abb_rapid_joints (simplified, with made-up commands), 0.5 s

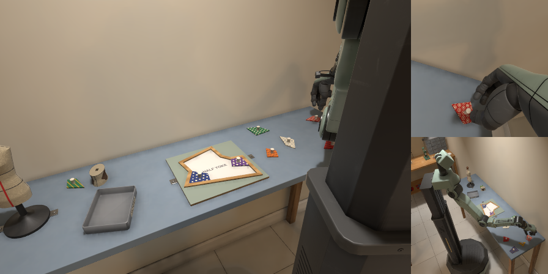R joints 25 31 83 15 -81 -23, 714 -224 79, 0 0 -100, 100 0 0, 23, tips 19 35 148, 30 77 149, 8 77 150, -13 48 79. Torso joints 615. Base. Camera -335 251 552, 86 3 -51, 1 -100 -5
MoveAbsJ [25.4,31.0,83.5,15.3,-80.6,-23.3], v10, fine, tool0;
g_MoveTo 22.6;
Set_thumb [19.0,35.2,148.5];
Set_index [30.4,77.0,149.4];
Set_middle [8.1,76.9,149.8];
Set_ring [-13.5,48.4,79.4];
Set_torso [614.6];
Set_base [0.0,0.0,0.0];

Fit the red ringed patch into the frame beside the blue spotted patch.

MoveAbsJ [25.5,30.6,81.1,15.5,-78.0,-24.1], v40, fine, tool0;
Set_thumb [19.1,35.2,148.5];
Set_middle [8.1,77.0,149.8];
Set_ring [-13.5,48.4,79.0];
